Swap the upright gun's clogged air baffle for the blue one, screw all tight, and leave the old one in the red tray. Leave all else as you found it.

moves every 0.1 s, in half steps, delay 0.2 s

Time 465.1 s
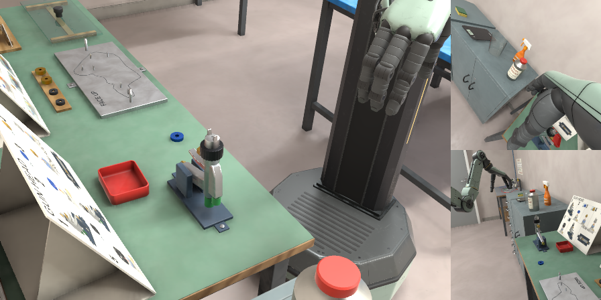C537 R572596419500600500436500423115t519487648i527625649m505626650r484626645e595603501

hold
B505500500
B516500500
B528500500
B533500500
B529500500
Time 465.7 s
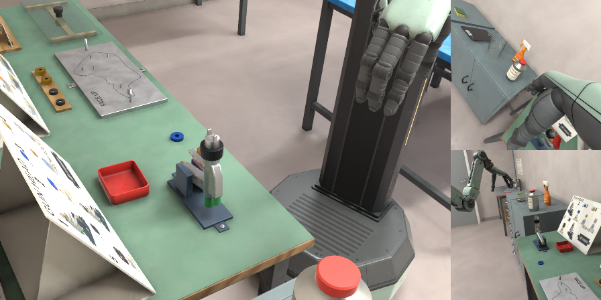C537 R570595416500600499436499423115t519487648i527625649m505626650r484626645e593603499

B516500500
hold
hold
hold
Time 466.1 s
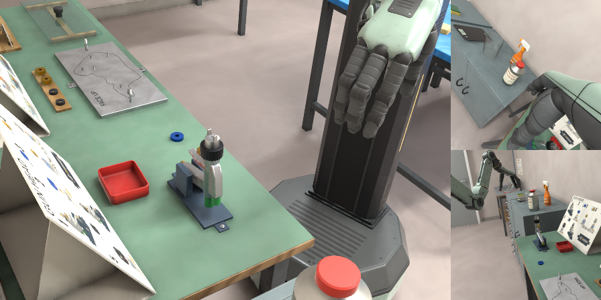C537 R561597407501600501436501423115t519487648i527625649m505626650r484626645e586603490

hold
hold
hold
hold
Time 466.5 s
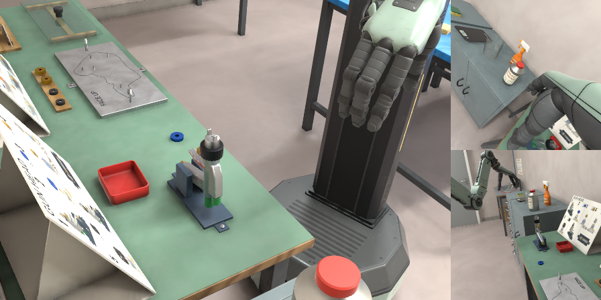C537 R562596408500600500436500423115t519487648i527625649m505626650r484626645e586603490

hold
hold
hold
hold
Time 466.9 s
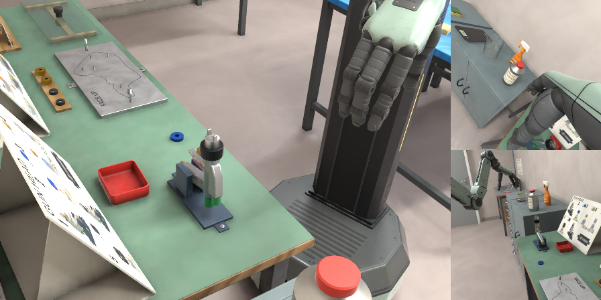C537 R563595408500600500436500423115t519487648i527625649m505626650r484626645e586603490

Ri501500500m501500500r500485501
Ri502500500m502500500r500454492
Ri503500500m502500500r502429461
Rm502500500r503443442
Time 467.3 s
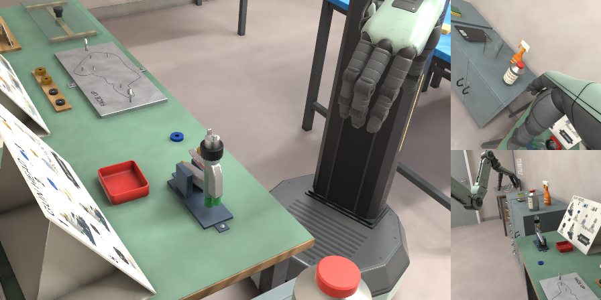C537 R563596408500600500436500423115t519487648i528625649m506626650r484615646e586603490

Rr503475451
hold
Rr500499492
Rt500501500i500498501m500499500r500501495
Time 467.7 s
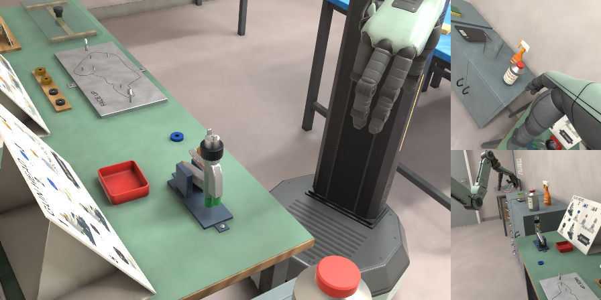C537 R562596408500600500436500423115t519487647i530625649m508626650r487548587e586603490

R494502505497502500500t500504501i500493501m500496500
R488506514494506500500t500507501i500490501m500492500r500501498
R480512526490512501500t500509501i500490500m500490500
R470516535487516504500t500510500i500491499m500490500
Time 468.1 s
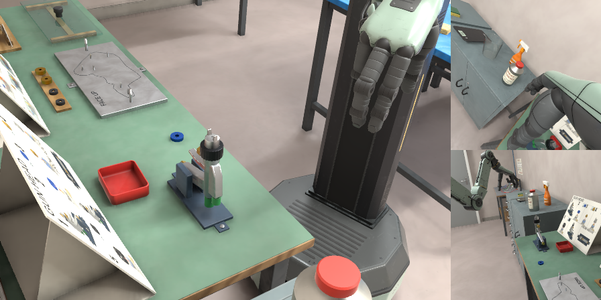C537 R562596409500600498435499424112t520490648i530619650m508623650r487549580e586604490

R463520545484522504500t500510500i500490500m500490500
R455524552480526502500t500510500i500490500m500490500
R452528557479528503500t500510500i500490500m500489500
R452530560477528505500t500511500i500490500m500489500
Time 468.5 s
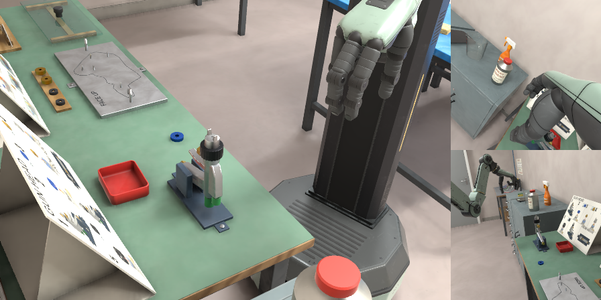C537 R555600417497599487425489435086t520503649i530606650m508609650r487549580e585612499

R452530560477528505500t500510500i500496500m500495500
R451530559477528505500t500503500i500497500m500495500
R451530559477530505500t500503500m500496500
R451532559477530505500t500504500i500496500r500500499
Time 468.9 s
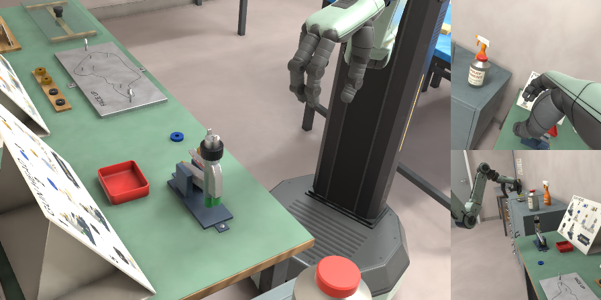C537 R544606429490595471414477455063t520516649i530596650m508598650r487549580e585624516

R451532559477530505500t500499500i501500500m500499500r500499500
R452530557477530505500t499500500r500499500
R452530557476528503500i500501500r500500501
R452532557476528503500t500501500
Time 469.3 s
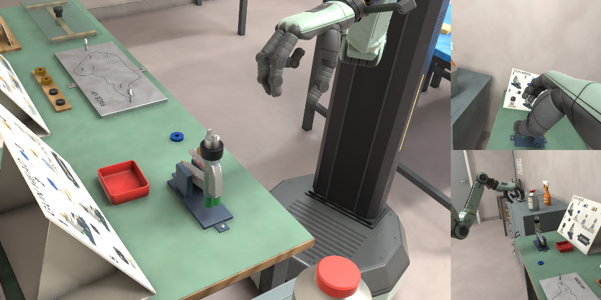C537 R532612442479588458407468481059t520517649i531594650m508595650r487548580e588632534

R454532556477528505500
R455528555478528506500
R460526548481526503500
R466524540483522502500
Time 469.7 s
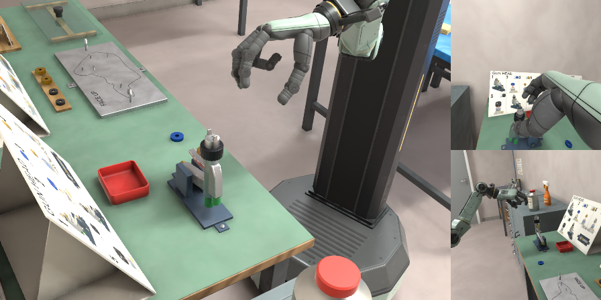C537 R521619455466578448407465507058t519517649i531594650m508595650r487548580e591636551

R476518530489516502500
R482512522491512502500r500500499
R490506512
hold
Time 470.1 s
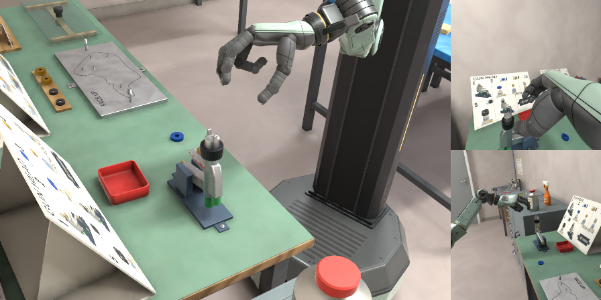C537 R514623463457572445410465525058t519517649i531594650m508595650r487548580e594637560

R500500500500502500500
hold
hold
R499500496503500497500
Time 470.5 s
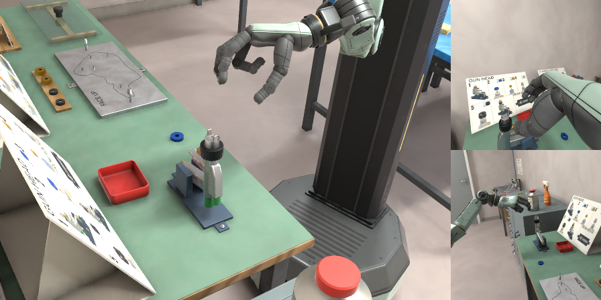C537 R513623464455570445410465528058t519517649i531594650m508595650r487548579e594637561

R496500493506500495500
R491502487510502491500
R487506482515504487500
R483504478518506484500
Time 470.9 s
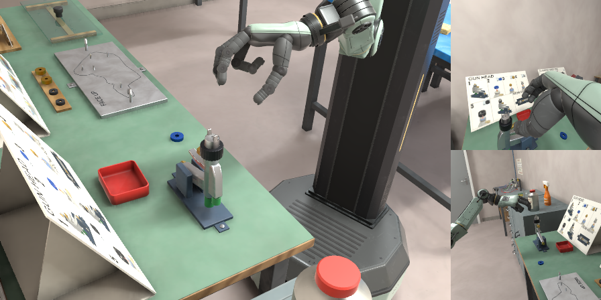C537 R513623463457573447410467527058t519517649i531594650m508595650r487548579e593637559

R481506474522506480500
R479508471525508477500
R477508469525508477500
R477508469525508477500
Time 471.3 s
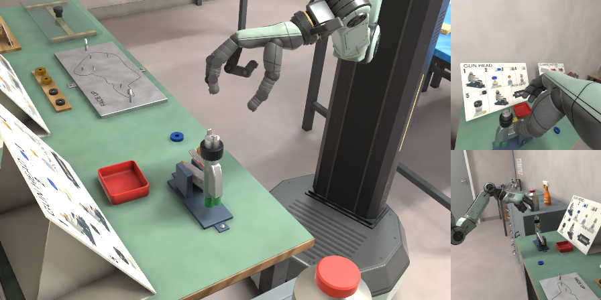C537 R509626458466586461407476527058t519517649i531594650m508595650r487548579e587635544

R477510469525510474500
R477514469524512476500
R477518469524512476500
R479524471522514477500
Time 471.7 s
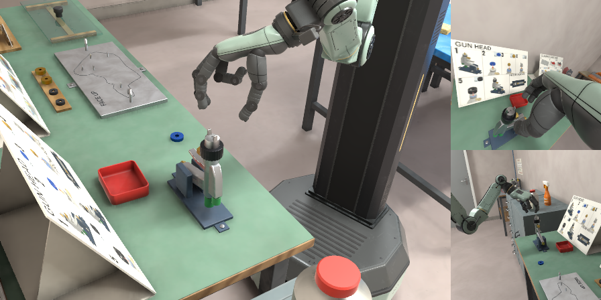C537 R504629452482596480405488530058t519517649i531594650m508595650r487548579e577627525

R479530474521518478500
R485540481515522484500
R492548488509526492500
R496548496503526497500
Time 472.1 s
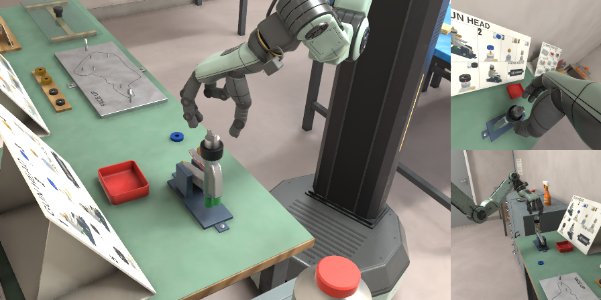C537 R500635447497600497409499541058t519517649i531594650m508595650r487548579e568616510

R500540500500522500500
R501530501500516500500
R500520500500510500500
R500510500
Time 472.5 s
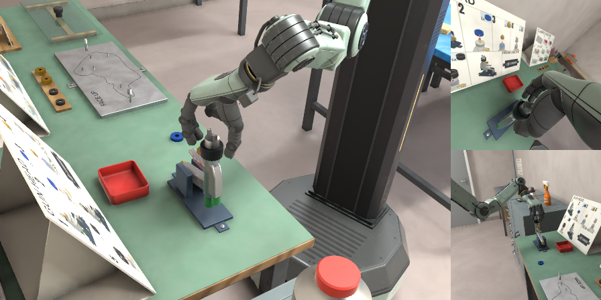C537 R500645446500600500418500557058t519517649i531594650m508595650r487548579e565612505

R500504500
hold
hold
Rt500503500i500497500m500497500
Rt500505500i500495500m500495500
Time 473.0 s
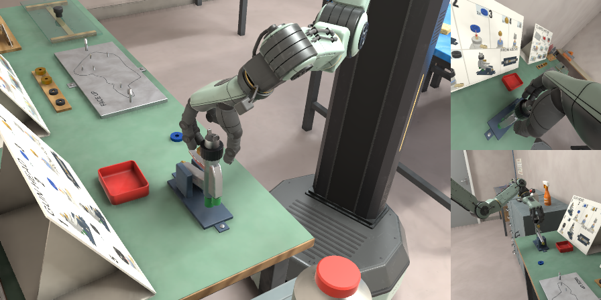C537 R500647446500600500420500560058t519517649i531594650m508595650r487548579e565612505

Rt500505500i500495500m500495500
Rt500505500i500494500m500495500
Rt500504500i500494500m500495500
R500500500500498500500t500504500i500494500m500495500
Rt500504500i500494500m500495500
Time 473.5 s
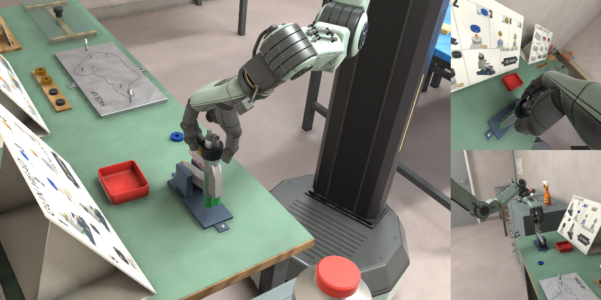C537 R500647446500600500420500560047t520523649i531588650m508589650r487548579e565612505

Rt500505500i500499500m500495500
Rt500501500i500498500m500499500
R503500500499494499500t500510498i499494498m500496498r500500499
R503500500499476499500t501519496i499489498m500492497r500500496
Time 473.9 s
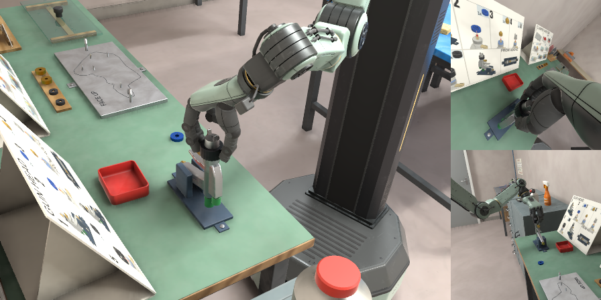C537 R500647446500600500419500559039t520526649i531584650m508584650r487548579e565612505

R500500500500456500500t501517496
R500500500500436500500t500518495i499489497m500492497r500500496
R500500500500420500500t498521495i499488497m500491497r500500497
R500498500499416501500t495522494i498487496m500491497r500500497
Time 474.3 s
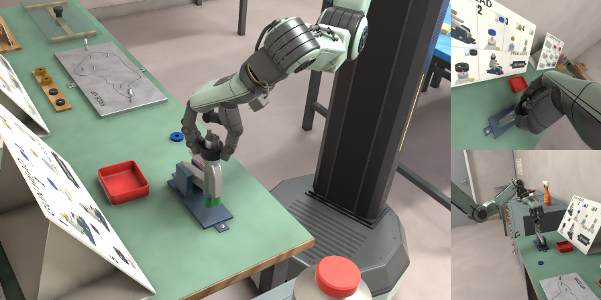C537 R500647446501600500407500538035t523528649i531583650m508582649r487548576e567616509

R500498500497420500500r500501497
R500498500497422500500r500501497
R500498503499424501500r500501497
R500498503500426500500
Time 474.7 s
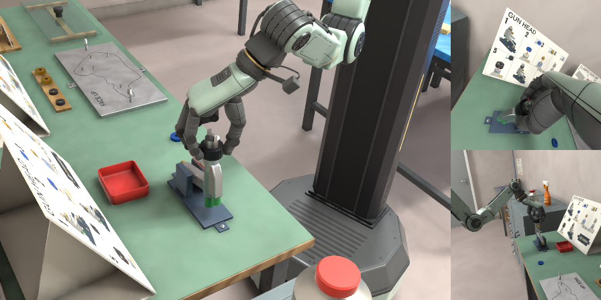C537 R500647446501600500403501477035t521529648i531582650m507583649r487549572e570624522

R499498501499426499500i499488497m500489496r500501498
R497498503499426499500
R497498503499428499500
R499498501499428499500r500501499
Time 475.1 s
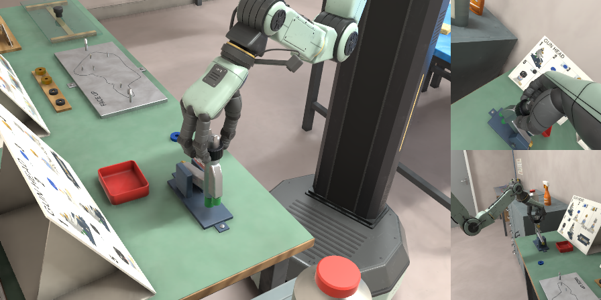C537 R500647446500600501432500427035t520529648i531582650m507583649r487550569e568627530

R499498501499426499500
R496498501500424497500
R496498501500422497500
R497498500500420497500
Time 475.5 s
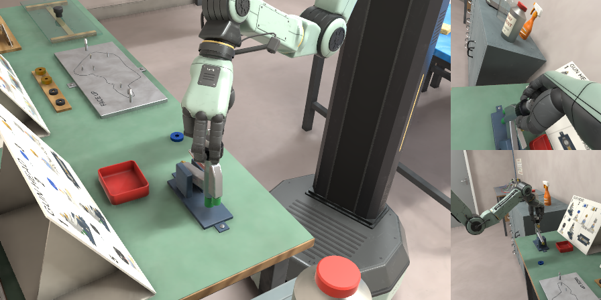C537 R500647446499600500482500402035t520528648i531582650m507583649r487551568e560624531

R497498500500418497500
R497498500500416497500
R496498498501420499500
R497498497501424499500
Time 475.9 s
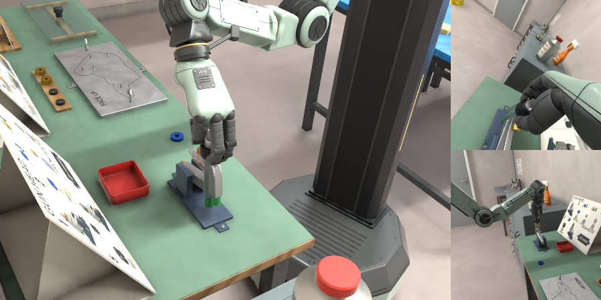C537 R500647446499600500543500410035t520528648i531582650m507583649r487551567e548616525

R499498499501430499500
R499498499501442499500
R499498499501460499500
R499496499501482499500
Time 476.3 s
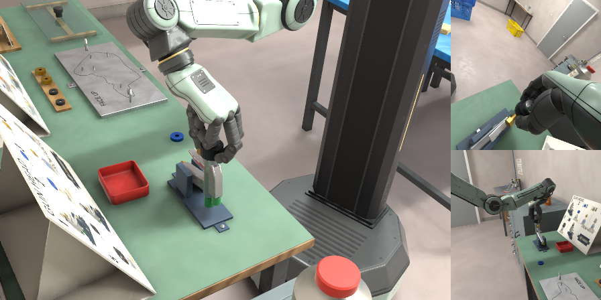C537 R500647446499600500584500446035t520528648i531582650m507583649r487551567e537602515

hold
hold
R500500500500500500500
Rt498522494m501490497
hold
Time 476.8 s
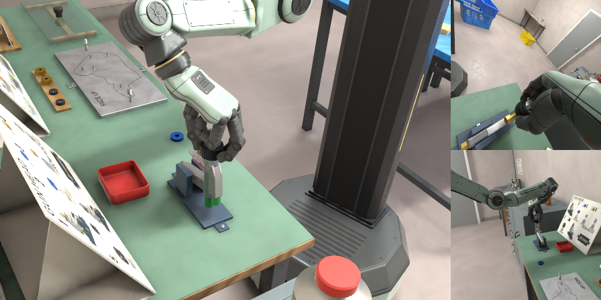C537 R500647446500600500591500457035t520528648i531582650m507583649r487551567e534596511

hold
R500500500500500500500
hold
hold
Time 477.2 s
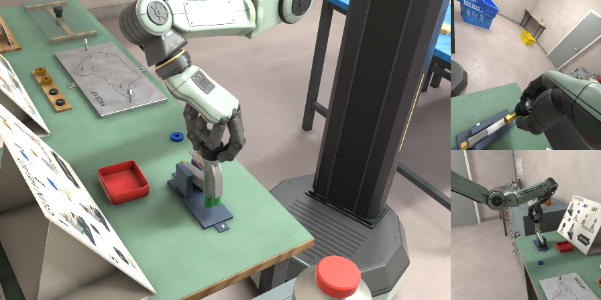C537 R500647446500600499591500458035t520528648i531582650m508583649r487551567e534596511

hold
R500500497t500517496i498491498m500492498
R499498496504502499500t500506499i499497499m500497499
Rt500499500i500501500m500501500
R499498496503504500500
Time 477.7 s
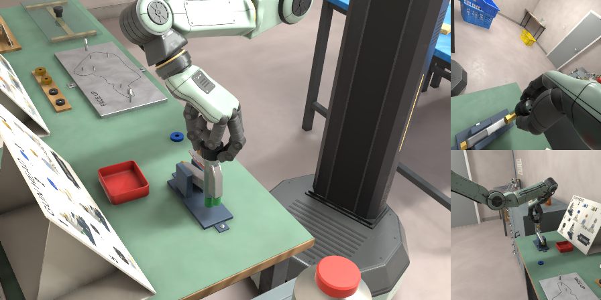C537 R500647446500600499591500458036t520528648i531582650m509583650r487551567e535597512

R499498499501520499500t499500500m500501500
R500498500501538499500t499500500i500501500m500501500
R500500503500556500500t500498500i500502500m500503500
R500500503500570500500t500496500i499506500m500504500r500499503
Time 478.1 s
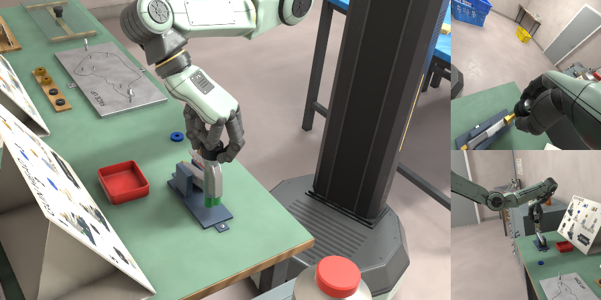C537 R500647446500600500585500448040t520526649i532584650m509585650r487551567e535597512

R501502501500578500500t500496500r500498507
R501502501500580500500t500498500i499503500r500497508
R501502501500582500500r500499507
R503500500500582500500t500501500r500500505
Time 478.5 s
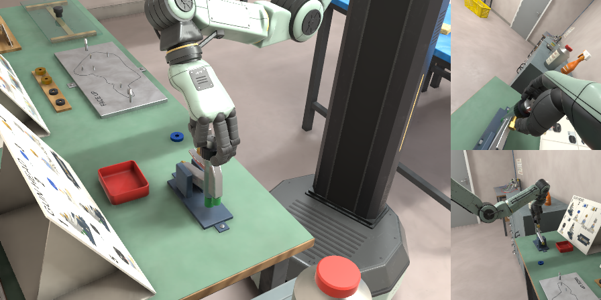C537 R500647446500600500546500411048t519522649i531590650m509589650r487549573e543611522

R503502500500580500500r500500503
R500502500501578501500
R500502500501576501500r500500501
R501502501501574501500
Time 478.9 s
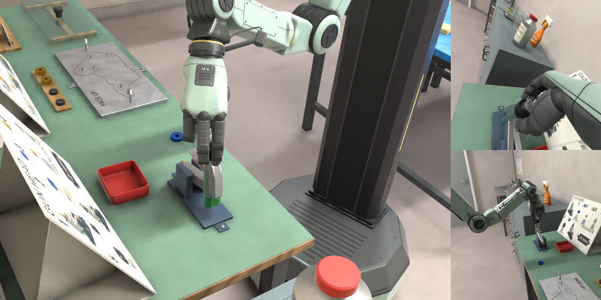C537 R500647446501600500485500401048t519523649i531590650m509589650r487549579e556622530

R501502501501572501500
R501500499501574501500
R501502499501574501500
R500502500501574501500
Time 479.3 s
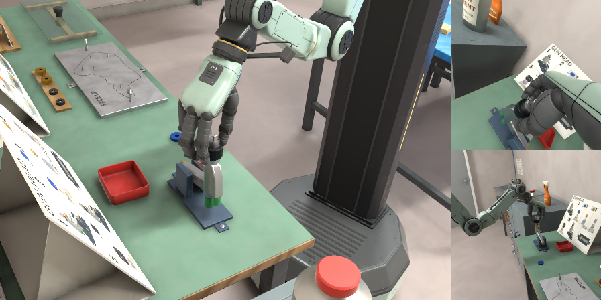C537 R500647446501600500434500425048t519523649i531590650m509589650r487549580e565626531

R500502500501574501500
R501500499503576500500
R501502499503578500500
R500500497503580500500
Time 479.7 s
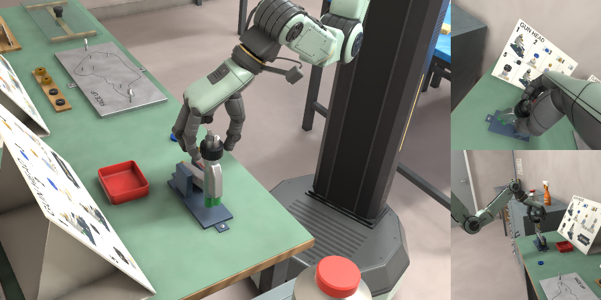C537 R500647446501600498404500473048t519523649i531590650m509589650r487549580e570626526

R501500499504582499500
R500500500504578499500
R500500500503570500500
R501500499503550500500
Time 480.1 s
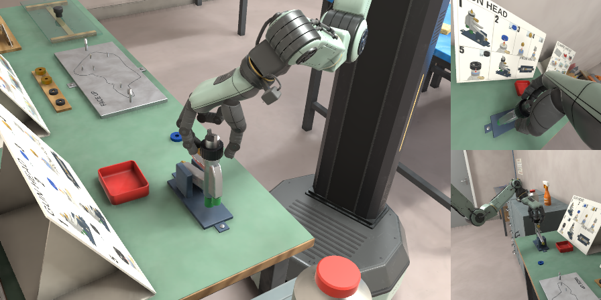C537 R500647446501600498406501534048t519523649i531590650m509589650r487549580e569619514

R501498499503522500500
hold
R501498501501500499500
hold
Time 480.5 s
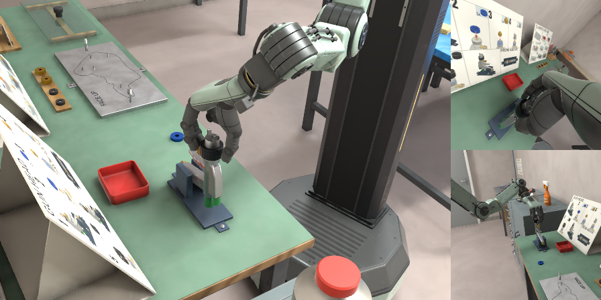C537 R500647446500600499420500560048t519523649i531590650m509589650r487549580e565612505

hold
Rt500503500i500496500m499497500
Rt500505500i500495500m499495500
Rt500505500i500495500m500495500
R499500501500498500500t500504500i500495500m500495500
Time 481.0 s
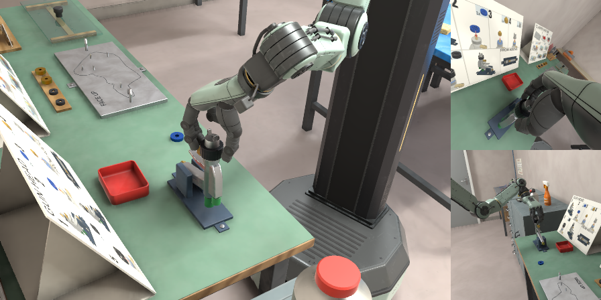C537 R500647446500600500420500560046t519523649i531589650m508588650r487549580e565612505

Rt500499500i500499500m500499500
R500502500500496500500t501507499i500497499m500497499r500500499
R500502500500476500500t501515497i499494499m500495498r500500496
R500500500500452500500t501521495i499491498m500492497
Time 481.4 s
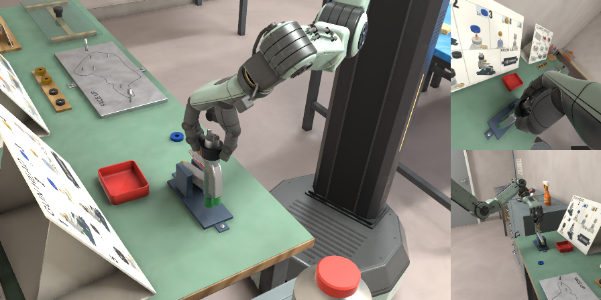C537 R500647446500600500420500559039t519526649i531584650m508584650r487549580e565612505

R500500500500434500500t501519495r500500496
R500500500500422500500t501520496i499490498m500491498r500500497
R500500503499418501500r500500497
R499500501499420501500r500501497
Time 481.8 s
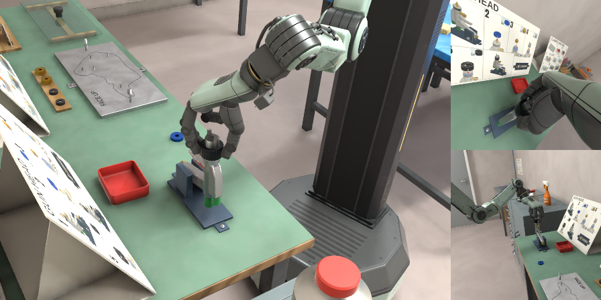C537 R500647446501600500405500530036t520528648i531584650m508584649r487549575e568618512

R499500501499422499500
R499500501499424499500m500491497r500501497
R499500501499426499500
R499500501499426499500r500501497
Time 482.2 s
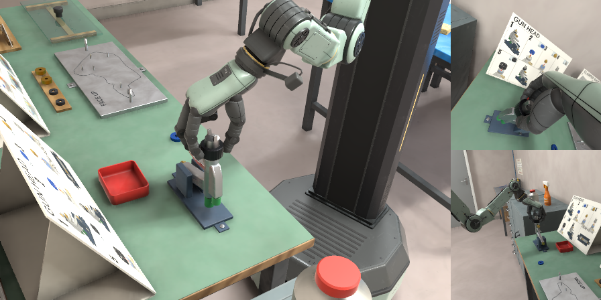C537 R500647446500600501405500469036t520528649i531583650m508584650r487550572e570625525

R499500501499426499500
R499500501499428499500
R499500501499428499500
R500500500499426499500
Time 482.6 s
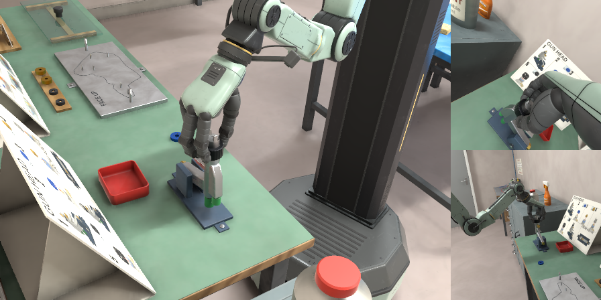C537 R500647446500600501437501422036t520528649i531583650m508584650r487551568e566626531

R499500499499424499500
R497500500500422497500
R497500500500420497500
R499500499501418499500
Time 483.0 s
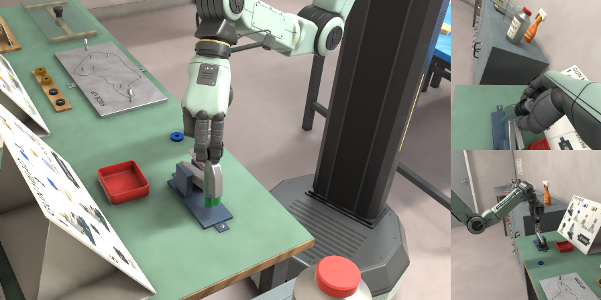C537 R500647446499600500489500401036t520528649i531583650m508583650r487551568e557623530

R500500500501416499500
R499500499500420497500
R499500499500424497500
R500500500501430499500
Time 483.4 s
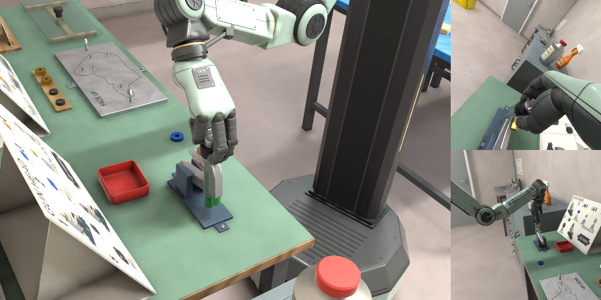C537 R500647446499600500550501414036t520528649i531583650m508583650r487551568e545612523

R500500500503442500500
R500500500503460497500
R500500500503482497500
hold
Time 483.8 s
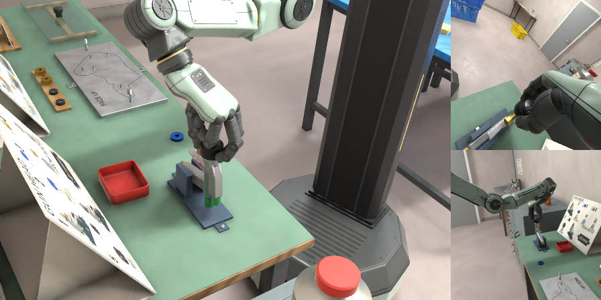C537 R500647446499600499587500450036t520528649i531584650m508583650r487551568e536599513

Rt501517496i499491498r500501499
R500500500500500500500t501516496i499492498m499492498
Rt500514497i499493498m499494498
Rm500494498
Rt500508498i499496499m500496499
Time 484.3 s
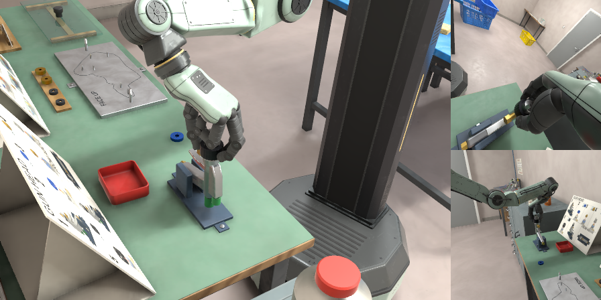C537 R500647446500600500590500457036t520528649i531583650m508583650r487552567e534596511

Rt500501500i500499500m500499500
Rt500499500i500500501m500501500
Ri500501500
R500500500500510500500t500499500m500501500
R500500500500528500500i500501500m500501500
R500500500500546500500t500496500i500505500m500504500
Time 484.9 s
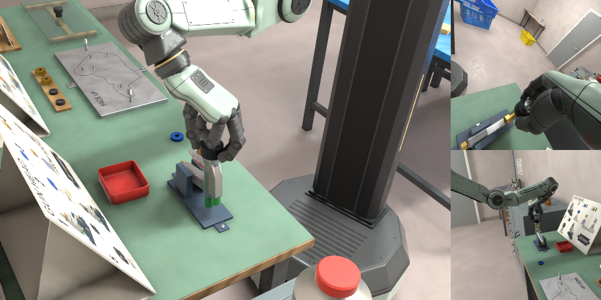C537 R500647446500600500590500456040t520526649i531585650m508585650r487552567e534596511

R501500501500560500500m500504500r500498505
R501502501500572500500r500496508
R501502501500578500500r500498509
R501500501500582500500r500499507
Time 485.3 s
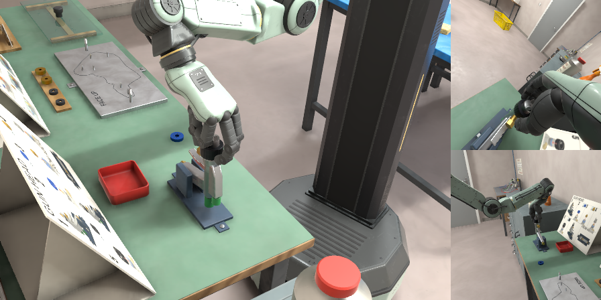C537 R500647446500600500567500425048t520523649i531590650m508589650r487550570e539605518

R500500500499582501500i500499500
R500502500499580501500r500500502
R501502501500578500500r500500501
R503500500501576501500r500500501
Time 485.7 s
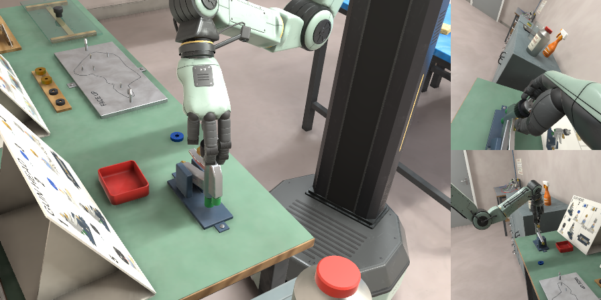C537 R500647446500600500510500400048t520522649i531590650m508589650r487548579e551618527

R501500499501576501500
R501502499500574503500
R500502500501572501500
R500502500501574501500
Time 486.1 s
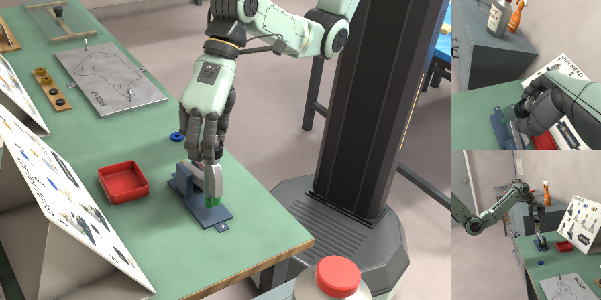C537 R500647446501600500452501412048t520522649i531589650m508589650r487548580e562625531

R500500497501574501500
R501502499501574501500
R501500499503574500500
R501500499503576500500
